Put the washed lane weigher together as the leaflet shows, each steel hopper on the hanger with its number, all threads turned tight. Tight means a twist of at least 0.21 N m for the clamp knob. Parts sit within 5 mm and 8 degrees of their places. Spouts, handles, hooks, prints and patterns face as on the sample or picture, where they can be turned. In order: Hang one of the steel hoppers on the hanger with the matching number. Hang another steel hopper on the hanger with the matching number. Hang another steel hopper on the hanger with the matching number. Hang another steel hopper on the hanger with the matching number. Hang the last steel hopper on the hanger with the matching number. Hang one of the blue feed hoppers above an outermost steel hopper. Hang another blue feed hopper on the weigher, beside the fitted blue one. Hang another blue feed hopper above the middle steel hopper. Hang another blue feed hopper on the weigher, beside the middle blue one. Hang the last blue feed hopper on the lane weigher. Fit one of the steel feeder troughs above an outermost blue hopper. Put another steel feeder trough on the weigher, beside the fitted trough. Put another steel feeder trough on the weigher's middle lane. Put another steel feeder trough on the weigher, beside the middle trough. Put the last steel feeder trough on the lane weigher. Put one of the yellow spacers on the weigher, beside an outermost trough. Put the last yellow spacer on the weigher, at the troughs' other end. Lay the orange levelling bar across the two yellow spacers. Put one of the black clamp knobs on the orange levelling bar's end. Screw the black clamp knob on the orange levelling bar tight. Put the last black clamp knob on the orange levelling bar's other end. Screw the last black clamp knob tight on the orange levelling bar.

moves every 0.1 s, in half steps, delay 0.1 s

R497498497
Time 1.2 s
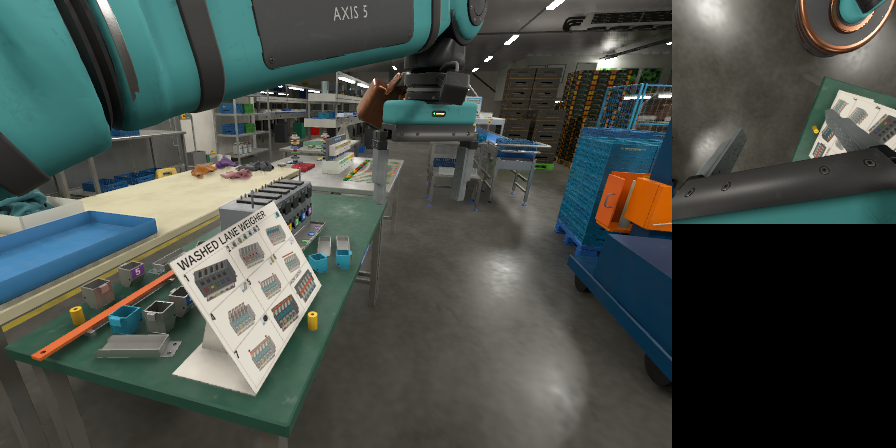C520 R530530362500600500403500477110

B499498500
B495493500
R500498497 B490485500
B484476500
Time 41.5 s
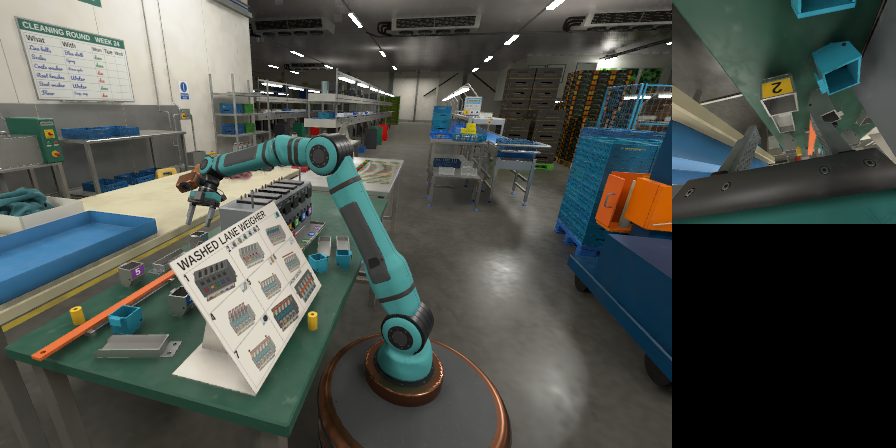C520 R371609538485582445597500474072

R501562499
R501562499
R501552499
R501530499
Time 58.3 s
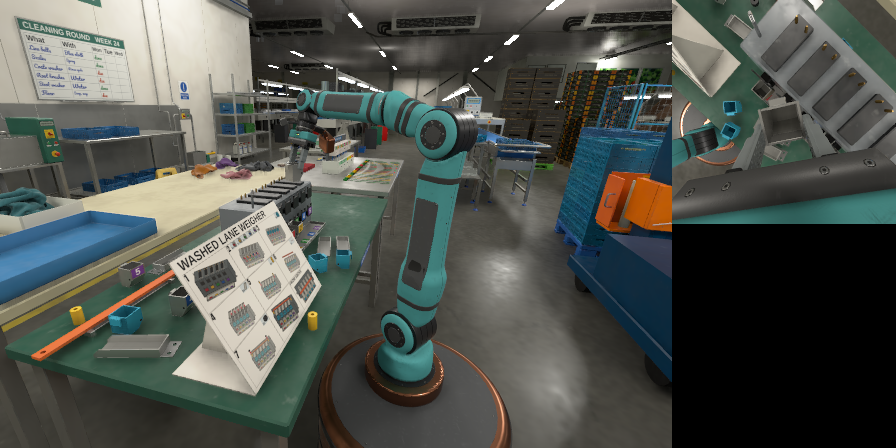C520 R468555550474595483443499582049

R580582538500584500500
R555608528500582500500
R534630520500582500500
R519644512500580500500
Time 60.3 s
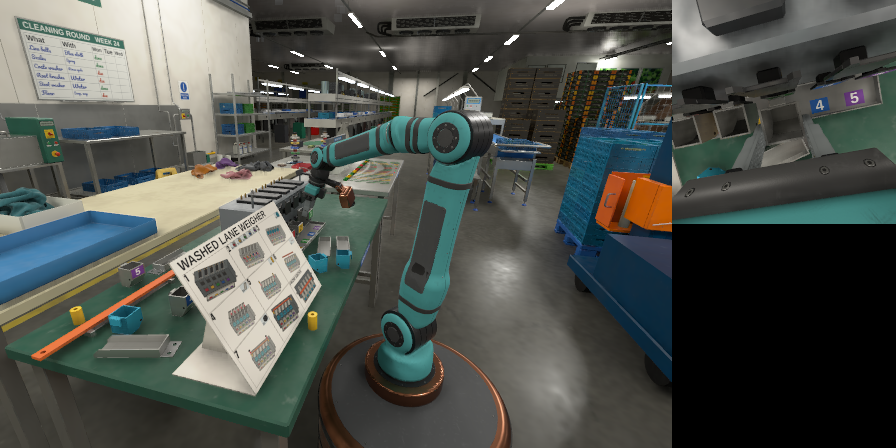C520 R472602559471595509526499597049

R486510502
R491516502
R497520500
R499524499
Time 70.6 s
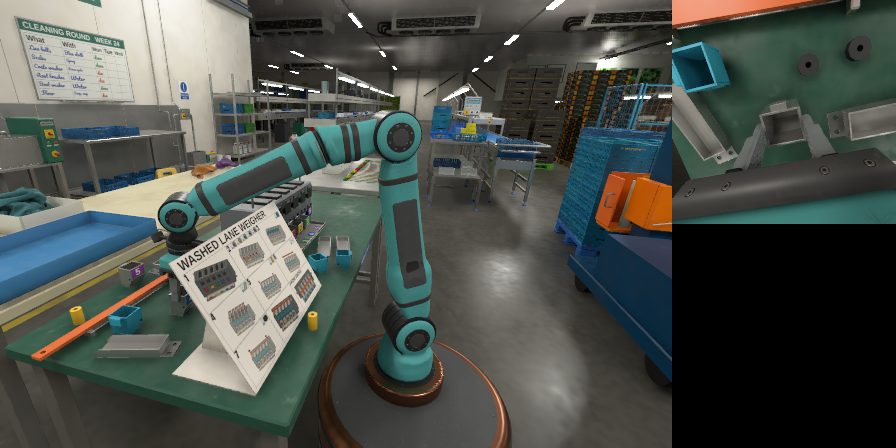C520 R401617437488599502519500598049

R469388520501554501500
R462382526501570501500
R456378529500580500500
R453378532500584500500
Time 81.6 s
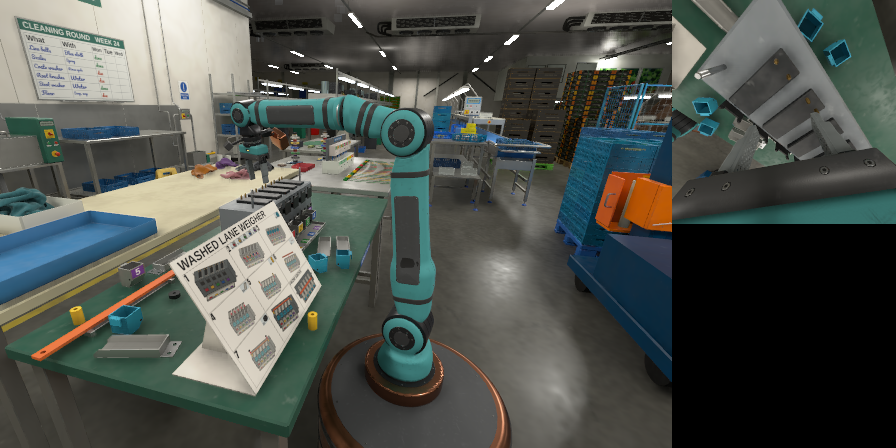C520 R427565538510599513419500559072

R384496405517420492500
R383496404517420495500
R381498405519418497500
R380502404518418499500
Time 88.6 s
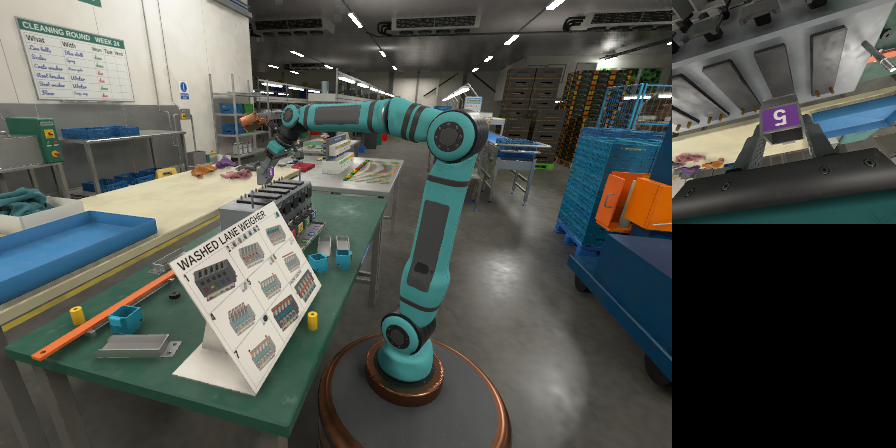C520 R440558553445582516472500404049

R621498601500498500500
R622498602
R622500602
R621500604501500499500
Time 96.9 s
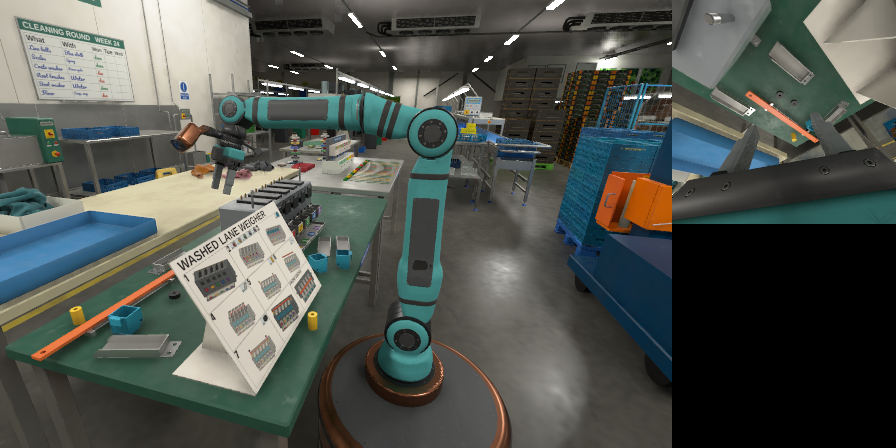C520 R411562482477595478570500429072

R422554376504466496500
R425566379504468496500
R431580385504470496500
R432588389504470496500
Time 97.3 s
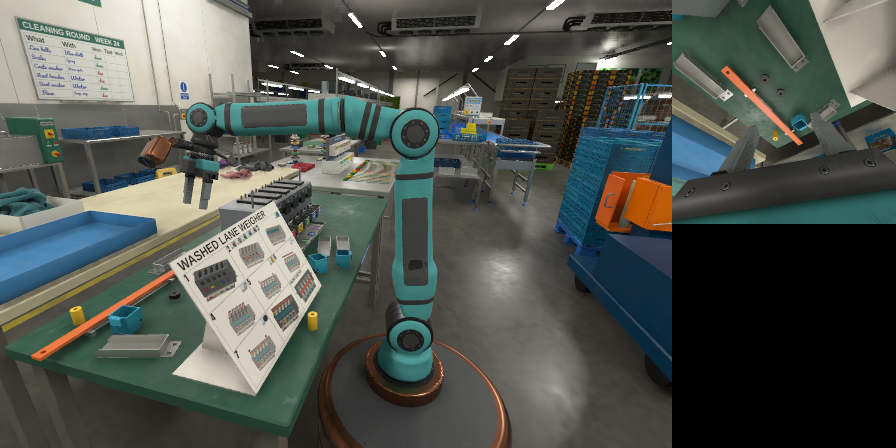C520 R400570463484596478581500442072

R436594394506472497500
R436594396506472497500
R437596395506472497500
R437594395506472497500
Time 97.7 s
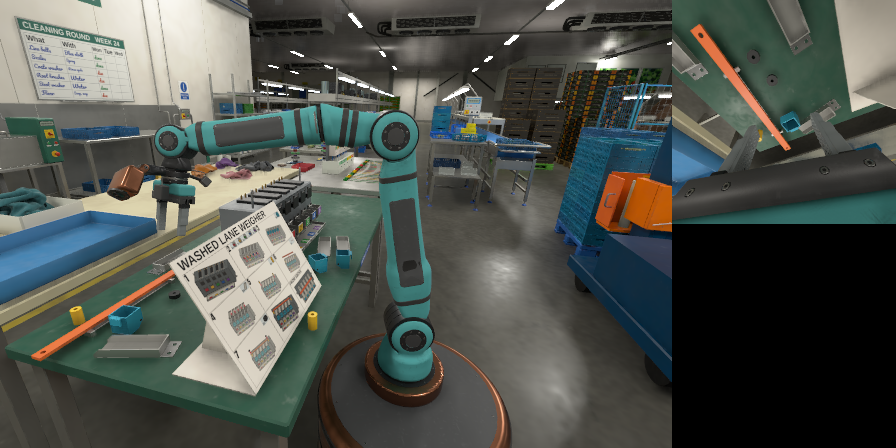C520 R389584447489597479589500455072

R436596396506472497500
R437596398506474497500
R440594401506474497500
R444588405506476497500
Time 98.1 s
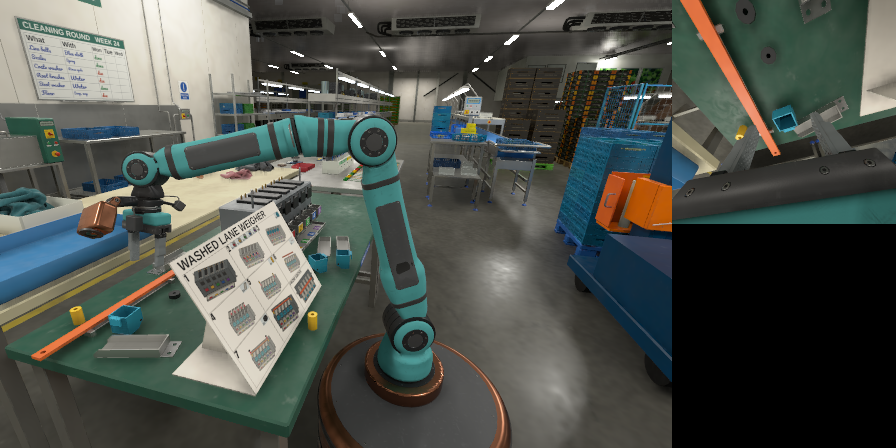C520 R379599431494598481595500468072

R454570423504480499500
R467550443503486500500
R480528466
hold
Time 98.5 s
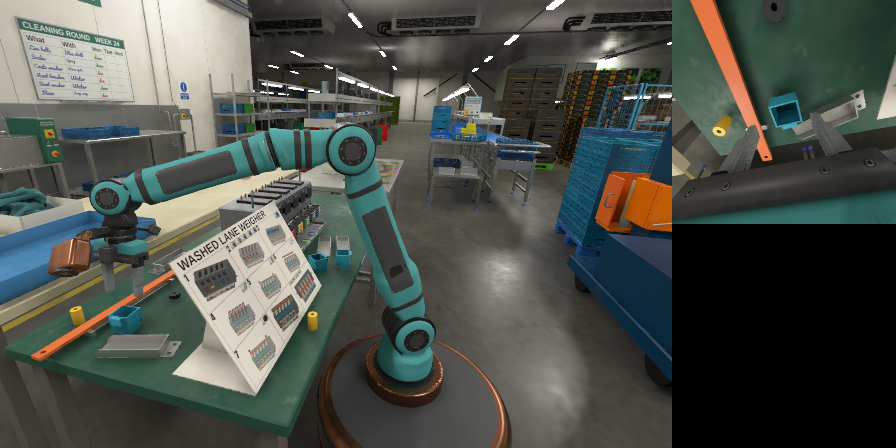C520 R372610420497599483598499478072

R497504494500498500500
hold
hold
hold
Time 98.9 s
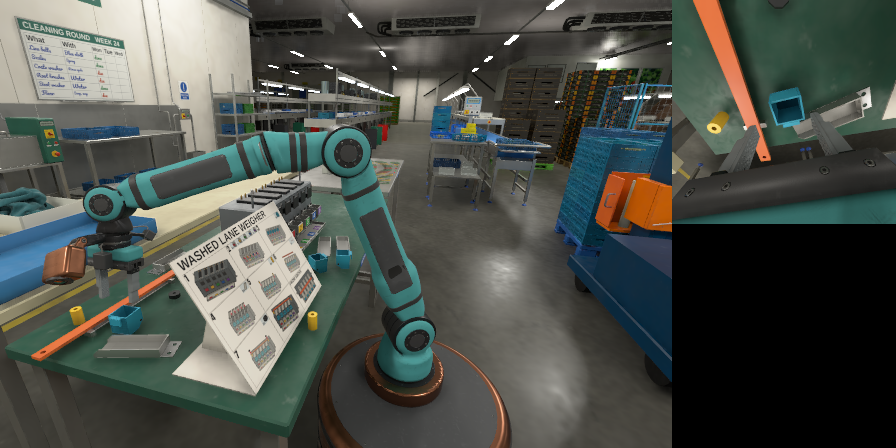C520 R371612419497599483598499480072

R506508497
R507522496
R512548495
R512566495
R510568496
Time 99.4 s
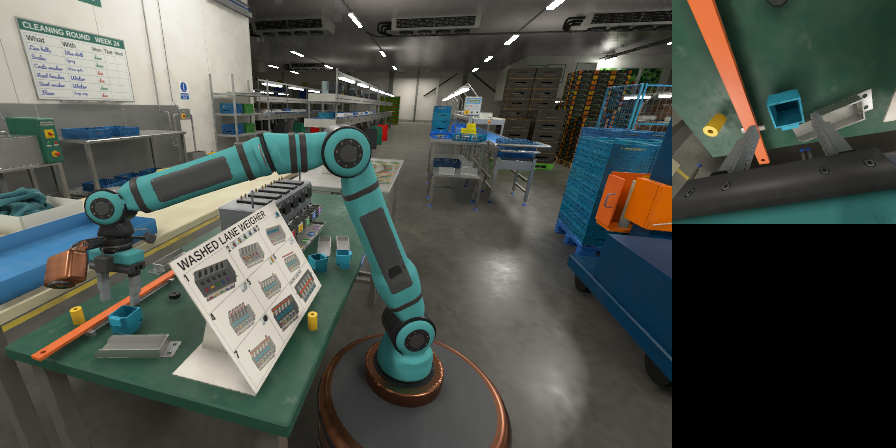C520 R372616418497599483598499480072

R506556497
R504534499
R501516499
hold
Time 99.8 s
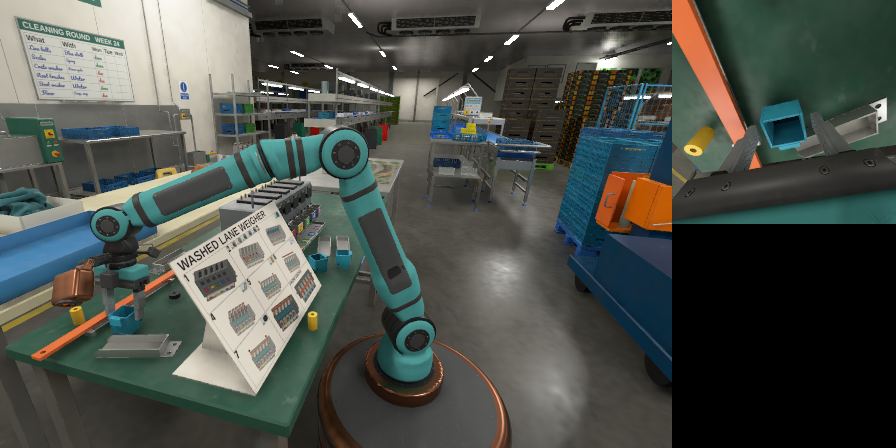C520 R373624418497599483598499480072

R501500499500500500471
hold
hold
hold
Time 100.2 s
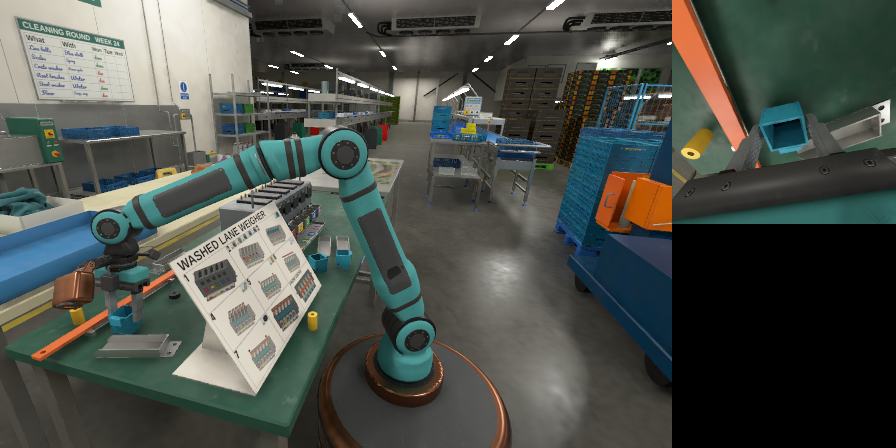C520 R373625418497598483598499480049

hold
R501498499500500500493
R501498499500500500504
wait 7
R503500497
hold
hold
R501484499500500500490
R506468503
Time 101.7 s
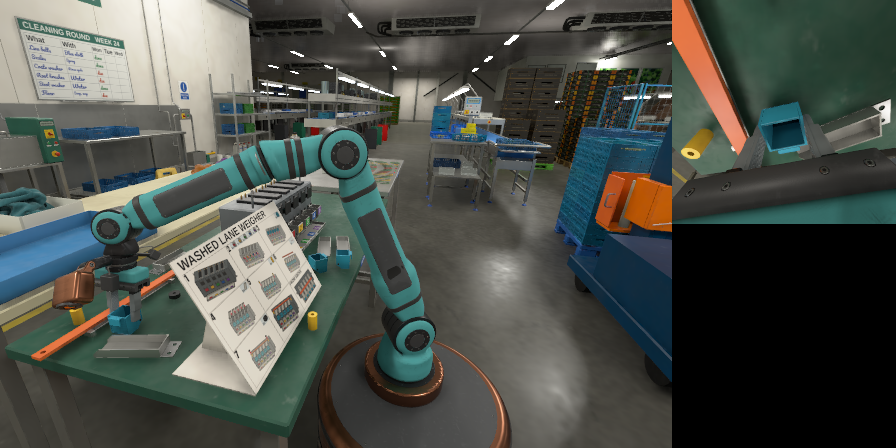C520 R373625418497599483598500480049

R519444518500506500500
R535428539501514501500
R556422565501526501500
R574422584500534500500
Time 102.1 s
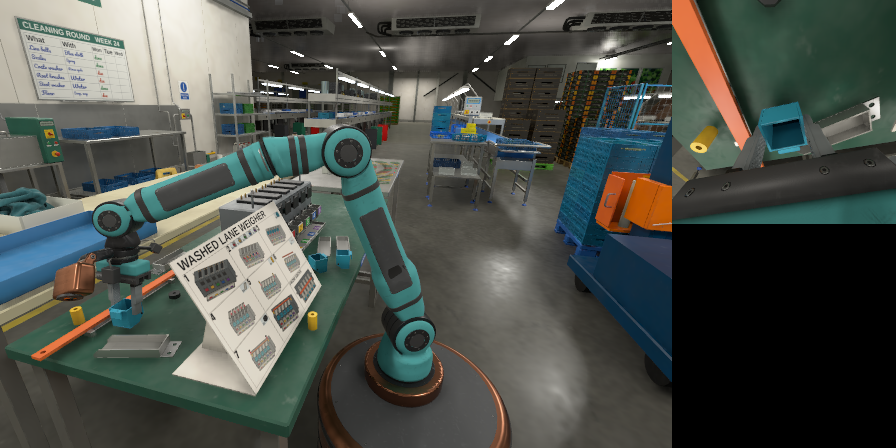C520 R376618421496599483597500476049

R587424599500540500500
R591424604500540500500
R594426606500542500500
R594426606501542499500
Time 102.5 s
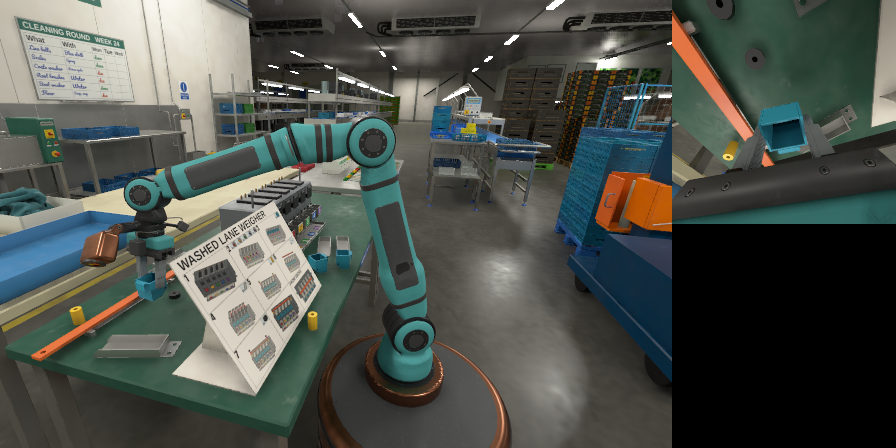C520 R388606436493598484590500457049

R594426606501542499500
R595426608503542500500
R594426606503542500500
R595428608501542501500
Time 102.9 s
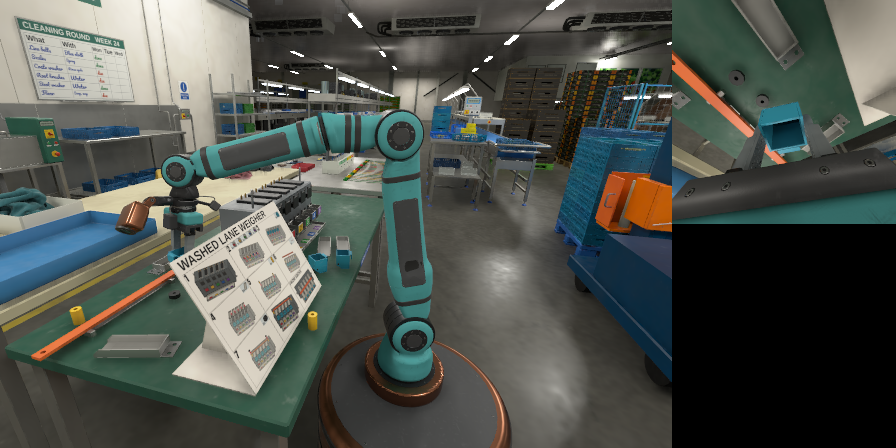C520 R402595452490598486579499438049

R594426609501542499500
R594428609501542499500
R592426608501542499500
R594426606501542499500
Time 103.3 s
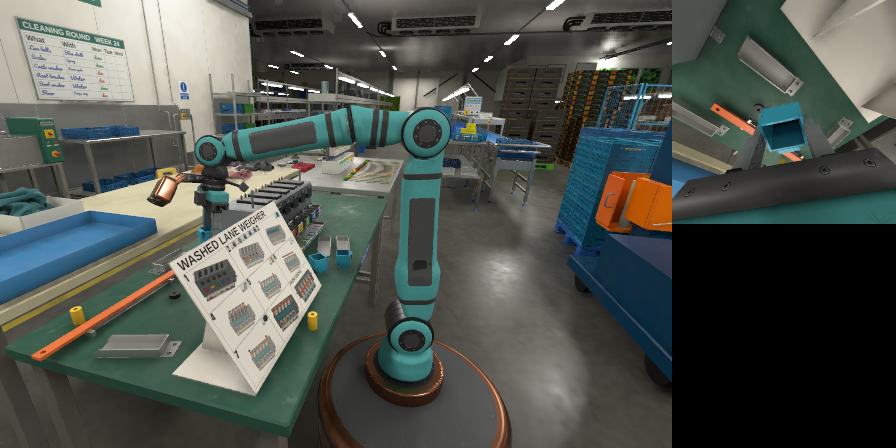C520 R415585469487598489563499422049

R595426608501542499500
R595426608501542499500
R595426608503542500500
R595426608503542500500
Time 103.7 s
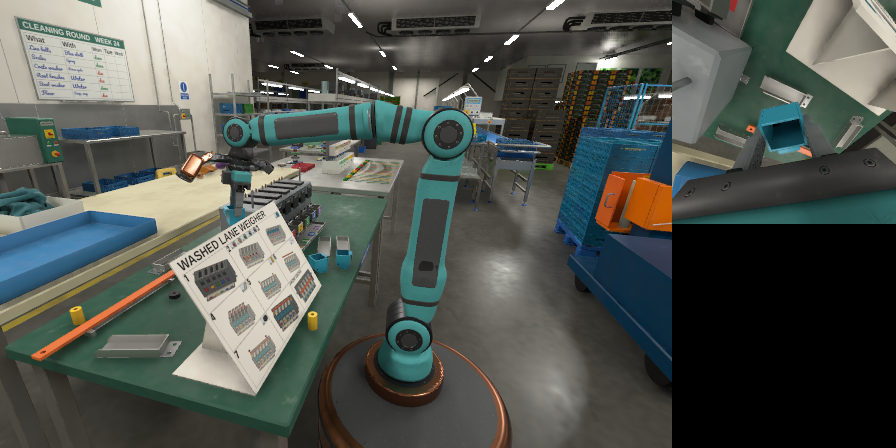C520 R429574486485599492544499410049

R595426608503542500500
R595428608501542499500
R597438609501546499500
R597454609501550499500
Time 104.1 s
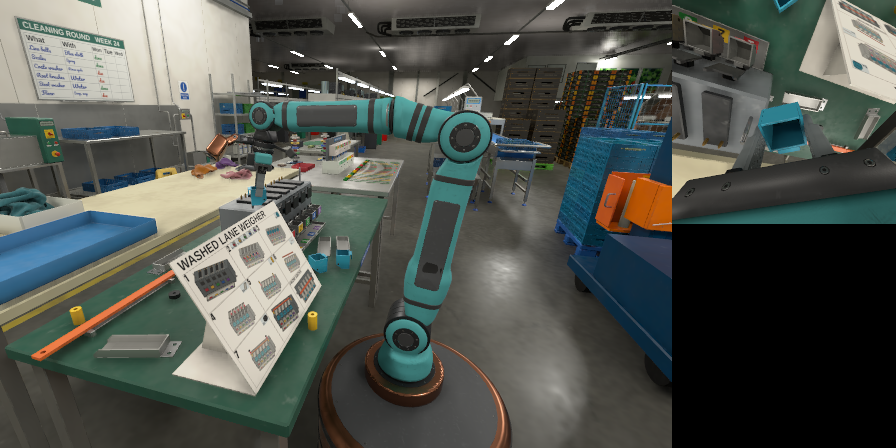C520 R443563502484599495523499403049

R587494599501554499500
R574536584501556499500
R551582559501554499500
R531608537501548499500
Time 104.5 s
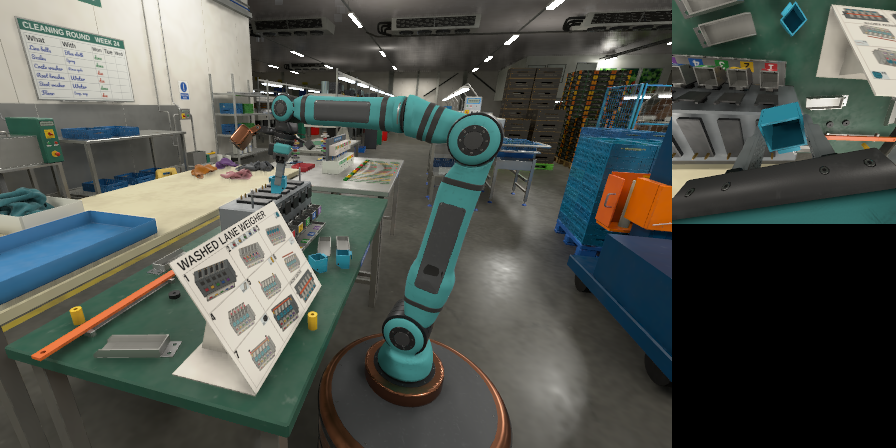C520 R456563517483599500495499400049

R515604519503538500500
R507582507503526500500
R503548500
R501524499500506500500
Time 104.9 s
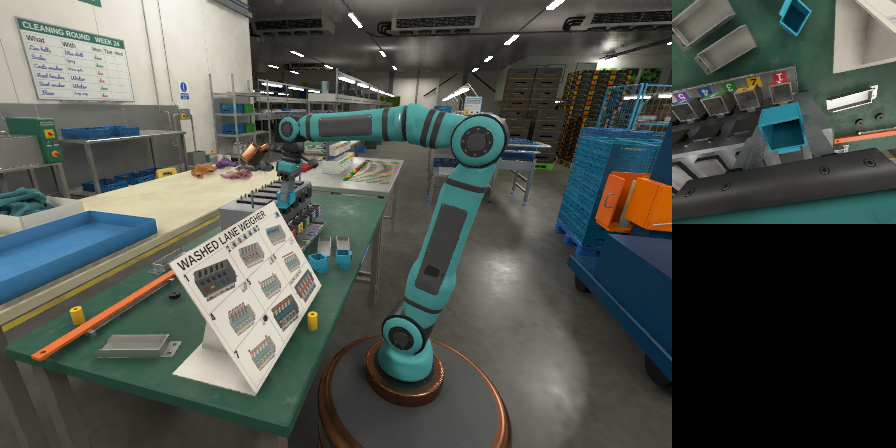C520 R459578521484599504475500403049

hold
hold
R501498499
hold
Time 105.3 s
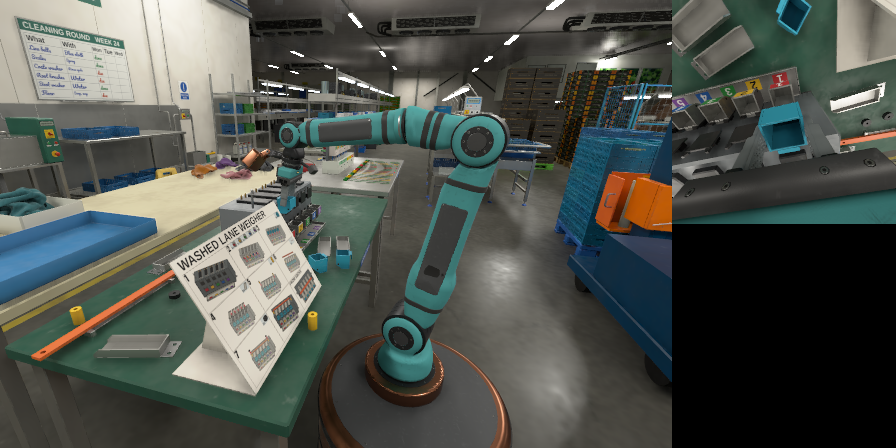C520 R459580521484599504474500404049

hold
R500500500
R499504501
R496512501
R494520500
R494526500
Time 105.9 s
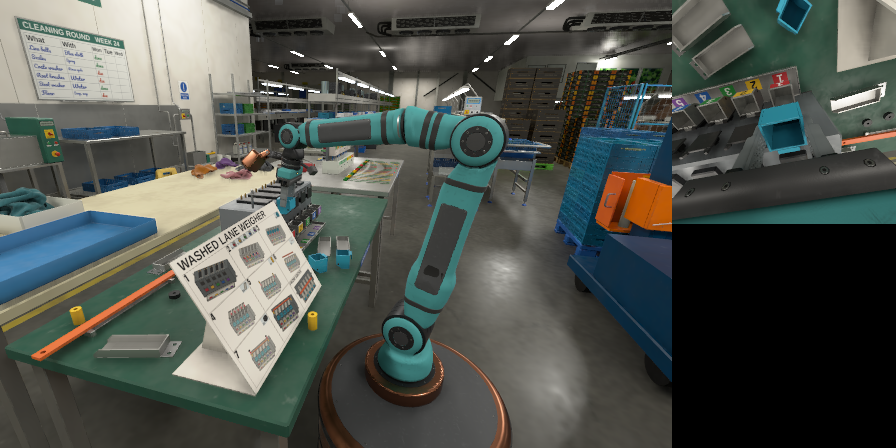C520 R458581521484599504474500404049

R497530500
R499532499
R500530500
R500524500
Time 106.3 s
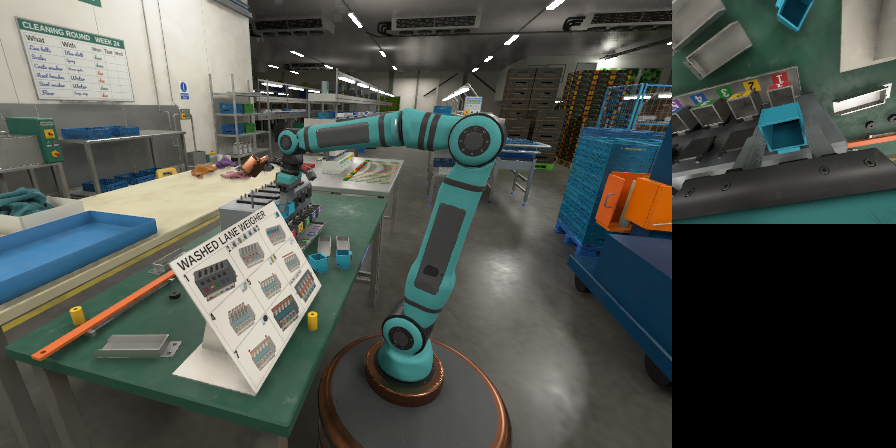C520 R458586521484599504474500404049

R500518500
hold
hold
hold
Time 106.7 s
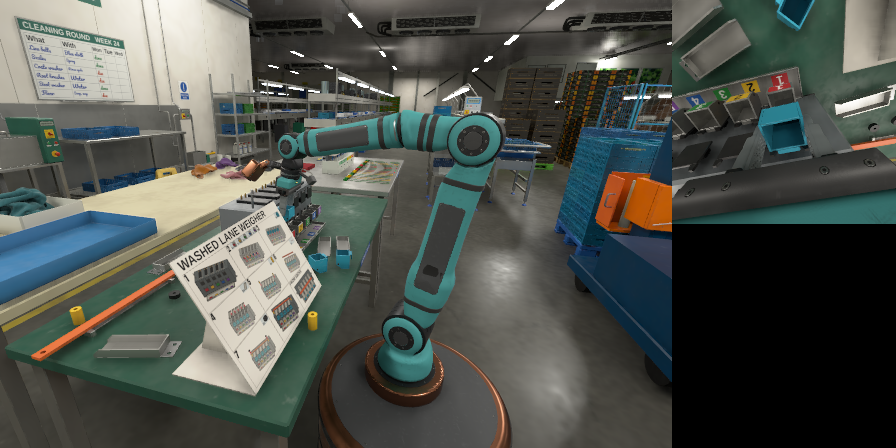C520 R457589522484599504474500404049

hold
R500498497500500500523
hold
hold
hold
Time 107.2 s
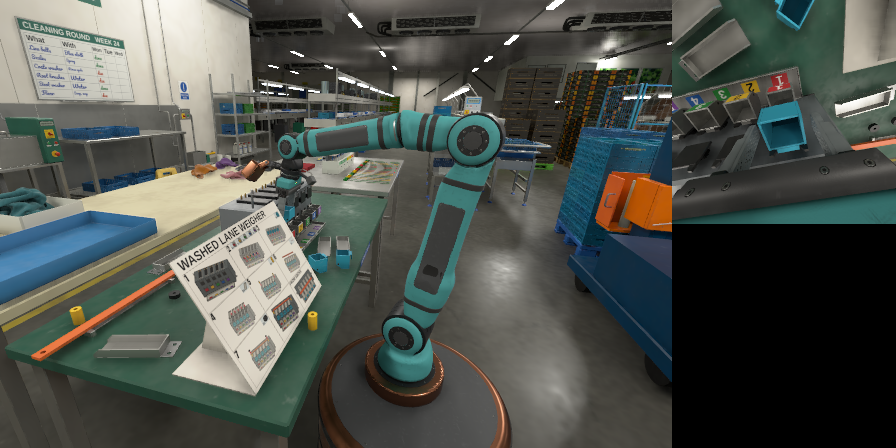C520 R457589521484599504474499404072

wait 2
R504484499
R509468498500502500500
R515450492500510500500
R523440487500520500500
R534448478499540499500
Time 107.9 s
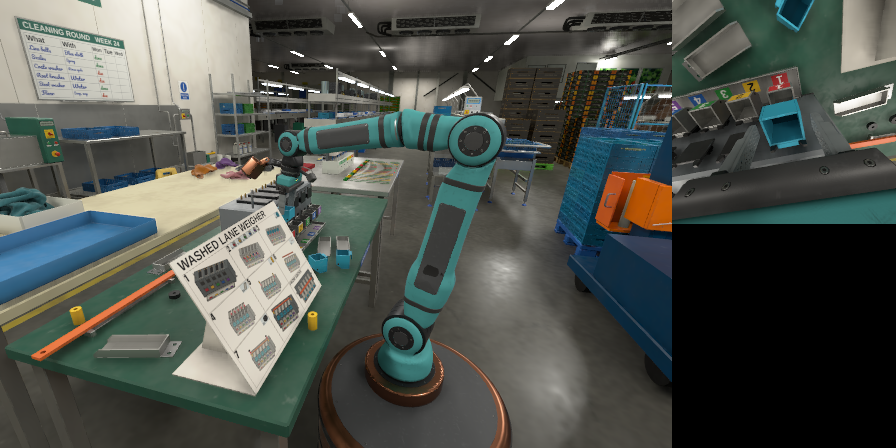C520 R458585521484599504472499404072

R543460469500556497500
R546482464499570496500
R546500464497578494500
R544514465496582496500
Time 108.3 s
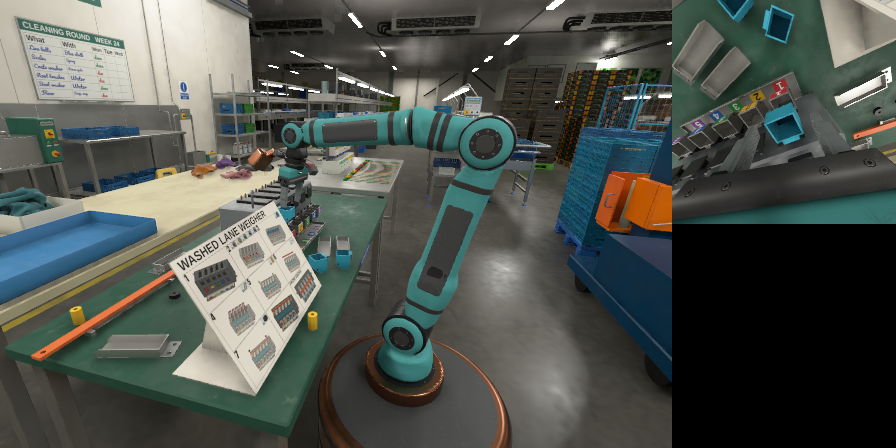C520 R464579517487599508446500416072

R541526468496584496500
R540534469496584496500
R537538469494584497500
R535542471494582497500
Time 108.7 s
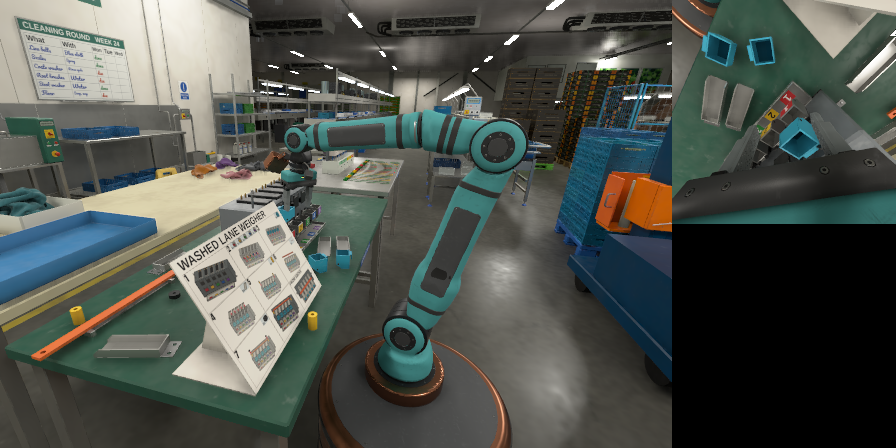C520 R470583512494599509415499447072

R534546469494582497500
R533548470494582497500
R533550470494584500500
R531550472494584500500
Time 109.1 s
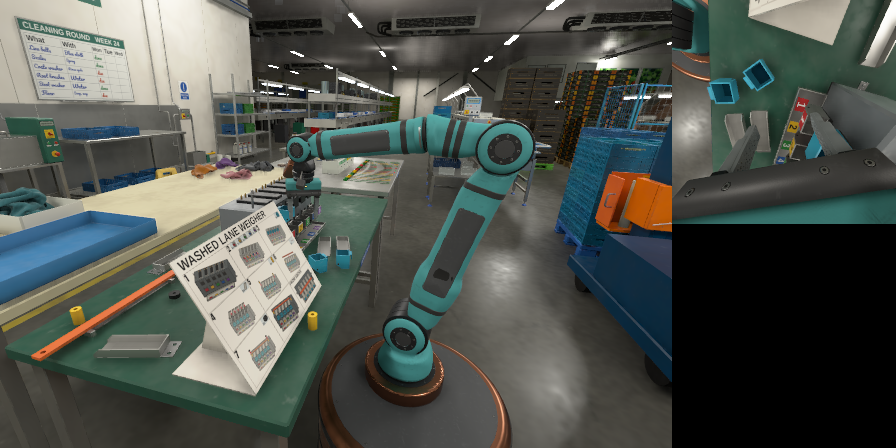C520 R475590508499600508401500488072

R531550472494584500500
R531552472494582500500
R528552472494582503500
R528554472494582503500
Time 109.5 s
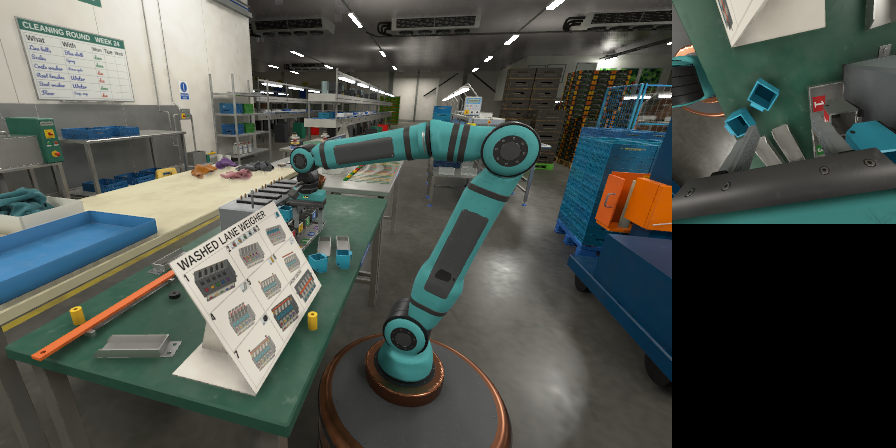C520 R480598504501600505405500532072

R527552473494582503500
R527552473494580503500
R527548476496576504500
R522538480497562503500
